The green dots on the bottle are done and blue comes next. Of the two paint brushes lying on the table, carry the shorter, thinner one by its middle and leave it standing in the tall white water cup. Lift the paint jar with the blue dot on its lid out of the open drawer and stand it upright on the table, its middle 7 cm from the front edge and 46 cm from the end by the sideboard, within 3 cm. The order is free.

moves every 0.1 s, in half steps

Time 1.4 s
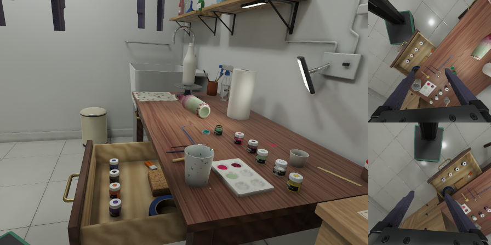C519 R440499345500600500547500588080e388439295 L474492430500600500546500589080e406433462

R496498499 L496498499500500500472
L490514498500496500500
L480538497500490500500
L472560496501484503500
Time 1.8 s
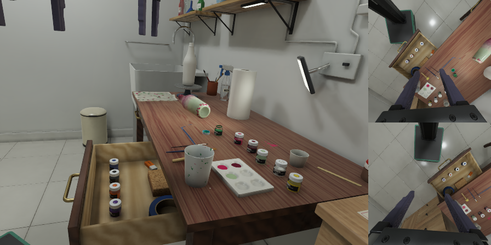C519 R440499345500600500547500588080e388439295 L472498430499600500542500591052e405434462

L464578493501480504500
L460590492501476504500
L458592493501474503500e498492495
L458592493499474502500e505492493
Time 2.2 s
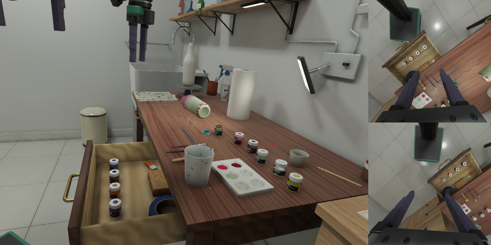C519 R440499345500600500547500589080e388439295 L464519428496600500524500597052e404433462

L456592493499474504500e515500495
L458592493501474504500
L460594494501474503500
L462594495499474502500
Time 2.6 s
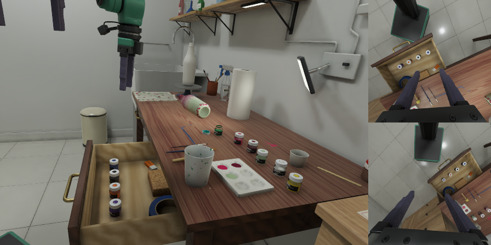C519 R440499345500600500547500589080e388439295 L455540427493600500504501600052e409434461

L462594493499474504500
L466594494501474504500
L472596496501474503500
L474598495501474503500
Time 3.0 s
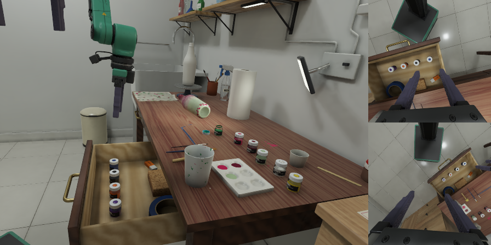C519 R440499345500600500547500589080e388439295 L448562426489599498485500599052e418444462

L478598496499474502500
L484596498500478500500
L488592498500486500500
L492580499500492500500
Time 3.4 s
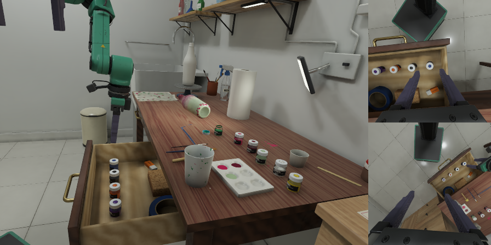C519 R440499345500600500547500589080e387439295 L445583425488599496471500596052e420466466

L494566500
L496550499
L498536499
L498520499
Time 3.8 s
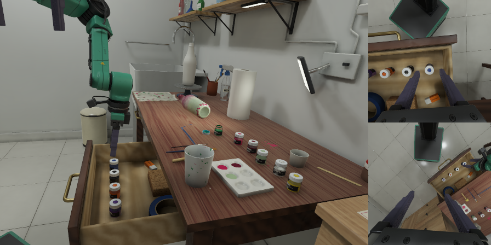C519 R440499345500600500547500589080e387439295 L445593425488599496470500595052e418479466

L498506499
hold
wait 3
L498496499
hold
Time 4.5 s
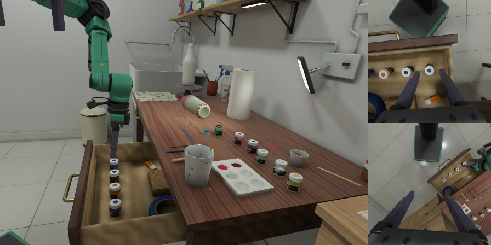C519 R440499345500600500547500589080e388439295 L445594425488599496470500596052e417480466

hold
L496500499
L498520499
L498540499
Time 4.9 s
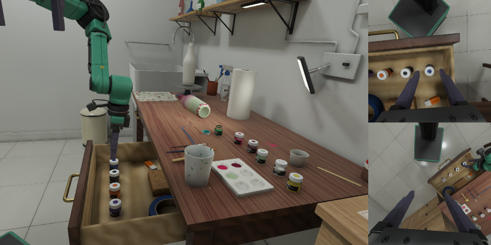C519 R440499345500600500547500589080e388439295 L445597425488599496470500596052e417482466

L500548500
L501546498
L499536497
L496524499
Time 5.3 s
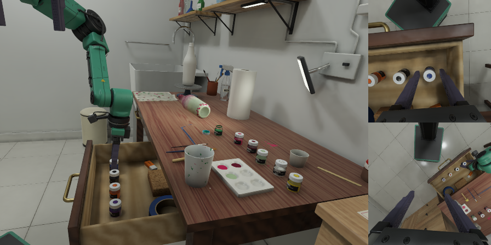C519 R440499345500600500547500589080e388439295 L445606425488599496470500596052e414493463

L498512499501500498500
hold
hold
hold
L498498499500500500460
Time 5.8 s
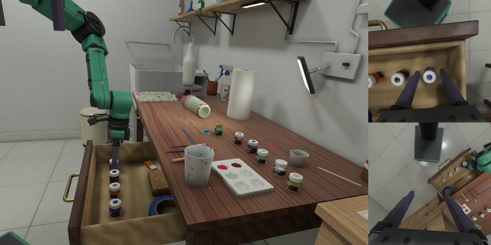C519 R440499345500600500547500589080e388439295 L445607425488599496470500596052e414494463

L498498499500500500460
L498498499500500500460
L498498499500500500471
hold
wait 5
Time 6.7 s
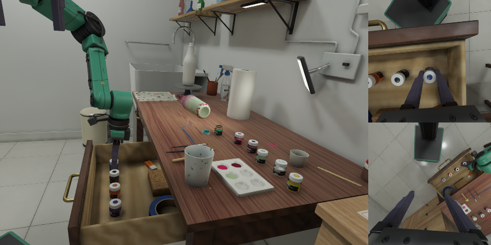C519 R440499345500600500547500589080e388439295 L445607425488599496470500596029e414494463

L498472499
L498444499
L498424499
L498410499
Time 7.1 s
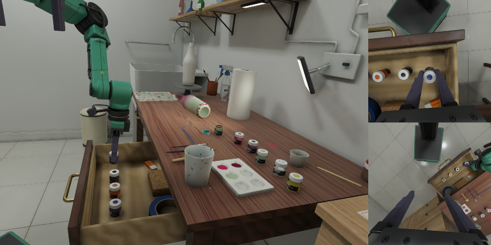C519 R440499345500600500547500589080e388439295 L445597425489599496470500596030e416484465

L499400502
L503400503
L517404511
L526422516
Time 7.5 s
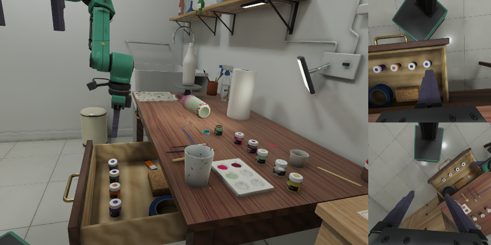C519 R440499345500600500547500589080e388439295 L447576426489599497470500596000e421460465

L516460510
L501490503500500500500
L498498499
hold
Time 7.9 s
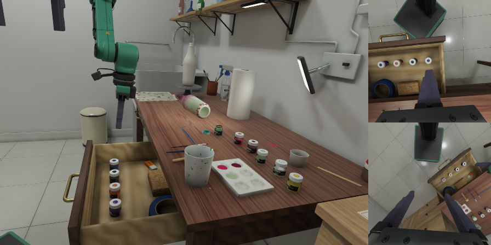C519 R440499345500600500547500589080e388439295 L449571428489599496470500596000e421455464

L498498499500500500540
L492512497500500500540
L488532493500500500540
L486550493500500500540
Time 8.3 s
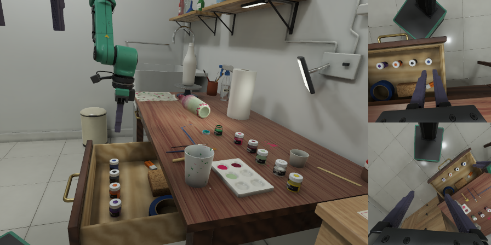C519 R440499345500600500547500589080e388439295 L448575427488599496470500596031e421459465

L484560490500500500521
L484564490
L488564493
L491566495
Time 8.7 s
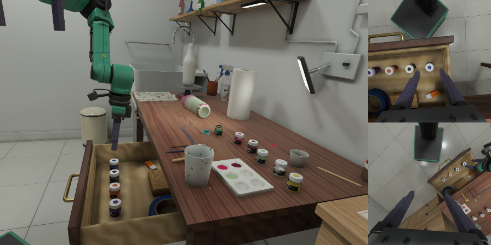C519 R440499345500600500547500589080e388439295 L446589425488599496471500596052e418476466

L494566498
L498560499
L500554500
L498542499
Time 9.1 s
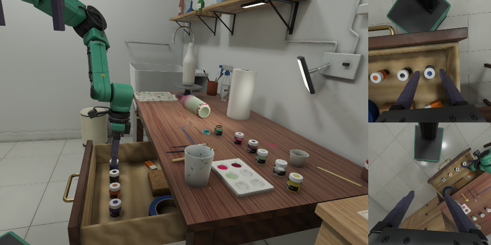C519 R440499345500600500547500589080e388439295 L445603425488599496471500596052e414491464

L496528499
L498514499
L498504499
hold
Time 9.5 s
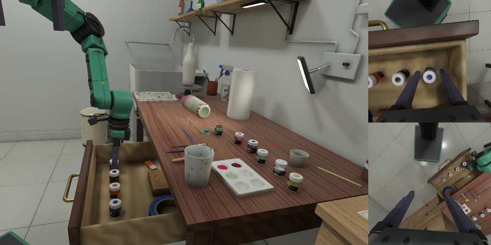C519 R440499345500600500547500589080e388439295 L445607425488599496471500596052e413495463

L498498499
L498498499500500500460
L498498499500500500460
L498498499501500498460
L498498499501500498460
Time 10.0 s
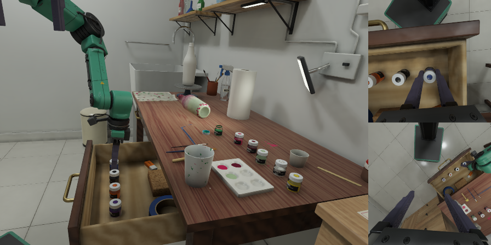C519 R440499345500600500547500589080e388439295 L445607425489599497471500596029e413495463

L498498499500500500471
hold
hold
hold
L498474499
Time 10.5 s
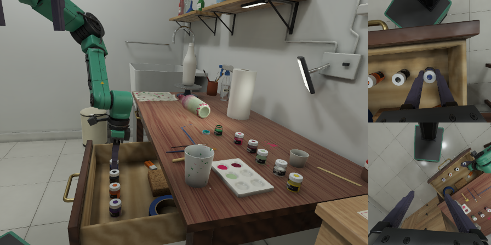C519 R440499345500600500547500589080e388439295 L445607425488599496471500596029e413495463

L500446500
L499422502
L497408501
L500402500
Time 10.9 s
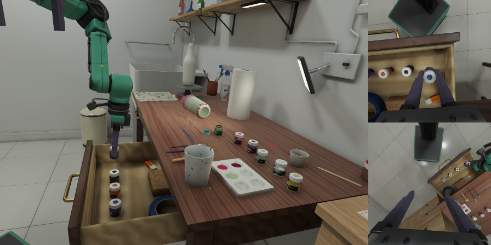C519 R440499345500600500547500589080e388439295 L445592425489599497471500596029e417479466

L504400501
L517402511
L533410520
L554430532
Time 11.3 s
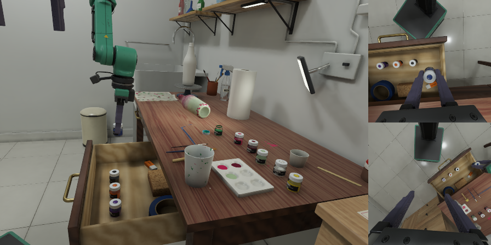C519 R440499345500600500547500589080e388439295 L450571427489599496471500596029e421455463

L570452542
L581474546
L584492550
L586500550
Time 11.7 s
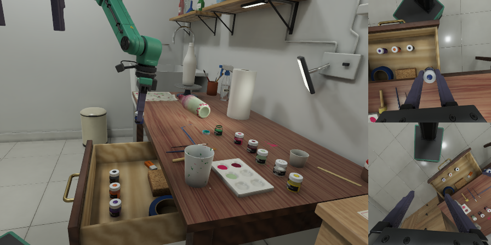C519 R440499345500600500547500589080e388439295 L467565437488599496471500596029e421459464

L586504550
L578512550
L566524545
L550534531
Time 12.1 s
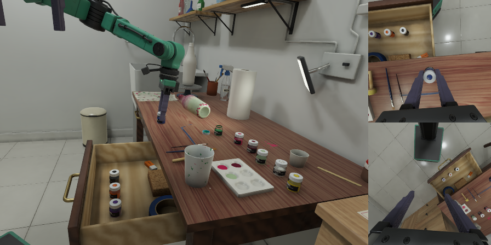C519 R440499345500600500546500589080e387439295 L484568448487599495470501595029e421485462

L534540519
L518536509
L505528504
L501518503
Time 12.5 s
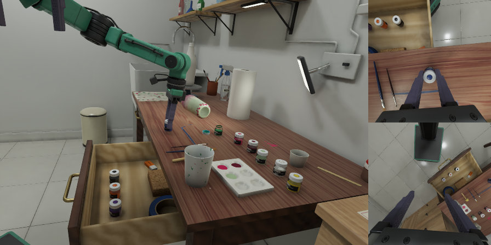C519 R440499345500600500547500589080e387439295 L489576450488599496470500596029e425494455

L497510501
L498504499
hold
hold
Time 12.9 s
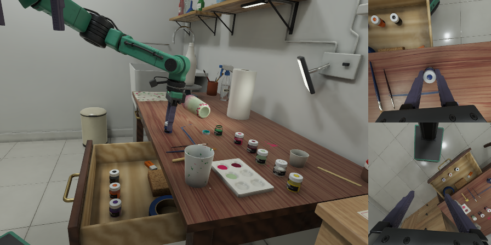C519 R440499345500600500547500589080e387439295 L490578450488599497470500596029e425495454

hold
L498500499500500500513
L498498499
hold
hold
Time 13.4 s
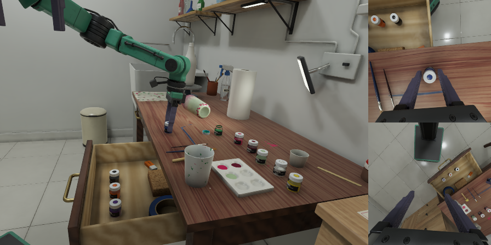C519 R440499345500600500547500589080e388439295 L490578450488599497471500596042e425495454

hold
hold
hold
hold
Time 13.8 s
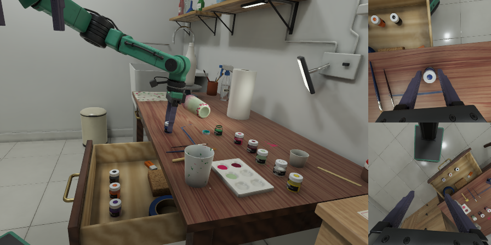C519 R440499345500600500547500589080e387439295 L490578450488599497471500596042e425495454

L496498499
hold
L496496499
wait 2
L496474501
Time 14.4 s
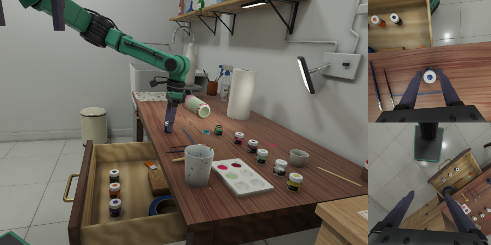C519 R440499345500600500547500589080e387439295 L490578450488599497471500596042e425495454

L498448499501500498500
L505436491503498491500
L514438479506498483500
L522456468509498476500e491460524
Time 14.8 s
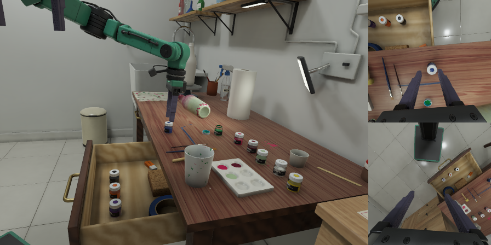C519 R440499345500600500547500589080e387439295 L491567449493600498470499595042e422488460

L531480460508498471500
L535494457509498469500
L535498455510496467500
L535500455510496467500
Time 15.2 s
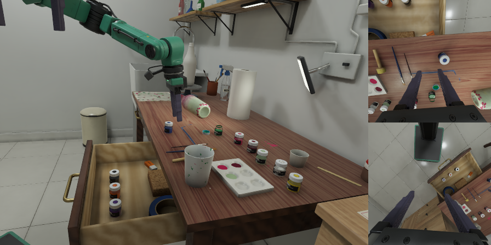C519 R440499345500600500547500589080e387439295 L499563439518598507468499595042e421485462

L535502455510498467500
L535504457510498465500
L532510458512498466500
L530520464511498470500
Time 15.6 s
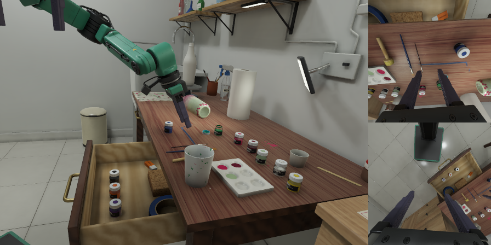C519 R440499345500600500547500589080e387439295 L507565430541590515465499594042e421494458

L524526470508498473500
L516534480506498479500
L509540488505500487500
L503534492
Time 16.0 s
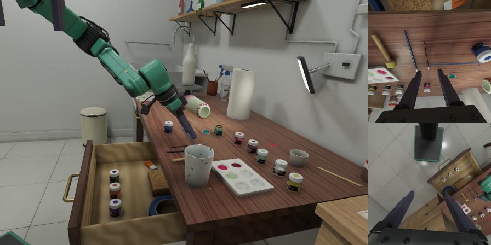C519 R440499345500600500547500589080e387439295 L511573425553582520464500593042e420503452

L499522496
L498510499
hold
hold
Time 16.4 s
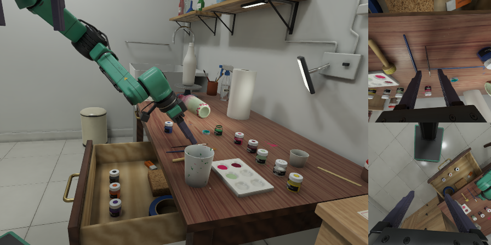C519 R440499345500600500547500589080e387439295 L512576424554582520465500593042e420505450

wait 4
L499498502
hold
L498498499
hold
L496498499500500500480
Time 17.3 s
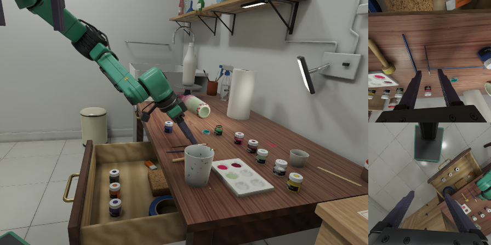C519 R440499345500600500547500589080e387439295 L512577425554582520465500593042e420505450

L496502499
L498506499
L499508497
L497508497
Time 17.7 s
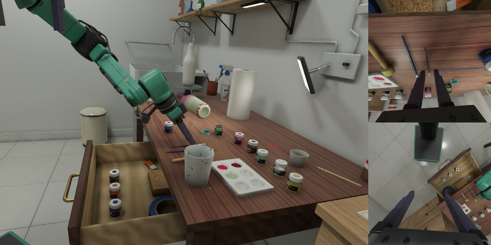C519 R440499345500600500547500589080e387439295 L512578424554582520465500594022e420506450

L496508499
L498510499
L498510499
L498508499
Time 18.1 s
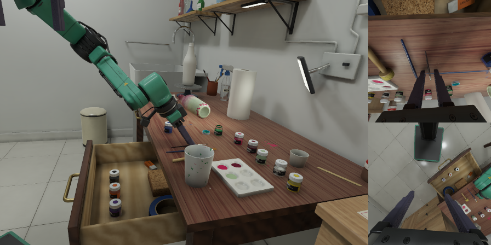C519 R440499345500600500547500589080e387439295 L512580424554582520464500593022e420507448

L498510499
L498498499
hold
hold
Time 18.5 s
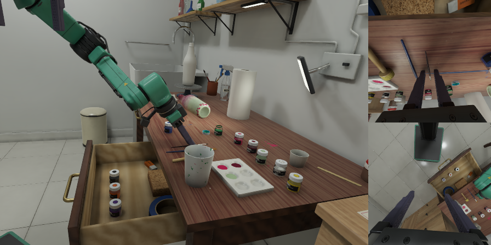C519 R440499345500600500547500589080e388440295 L512580424554582520465500594022e420508448

hold
hold
hold
L498498499500500500478
hold
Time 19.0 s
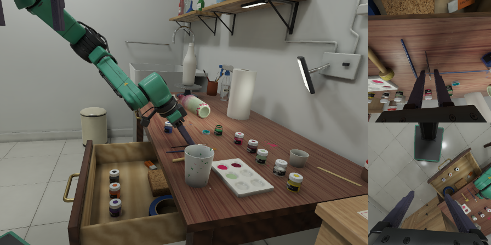C519 R440499345500600500547500589080e387439295 L512580424554582520465500594022e420507448

hold
hold
L498498499
hold
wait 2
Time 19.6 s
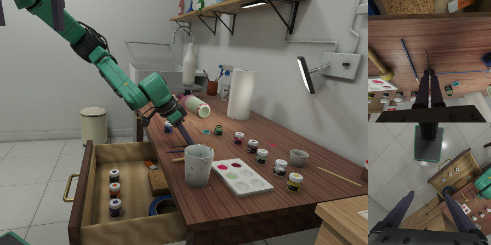C519 R440499345500600500547500589080e387439295 L512580424554582520465500594004e420507448

L498480493497498501500
L498460487495492502500
L499452485489486507500
L498454482484480509500
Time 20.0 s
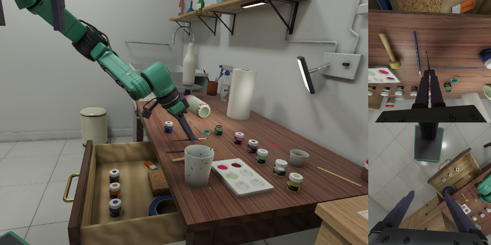C519 R440499345500600500547500589080e387439295 L512573422549585519457505590004e421506449

L499456480481476512500
L497456478481474512500
L499456474479474511500
L499456472479474511500
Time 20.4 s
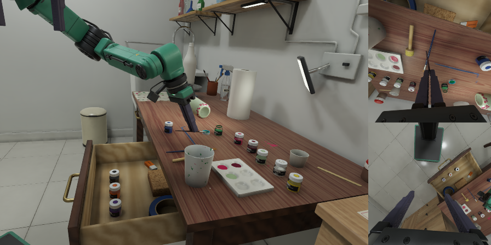C519 R440499345500600500547500589080e387439295 L512564416538591513440514579004e424505446

L498458470478474513500
L497460467478474513500
L498462465479474511500
L498464463479474511500
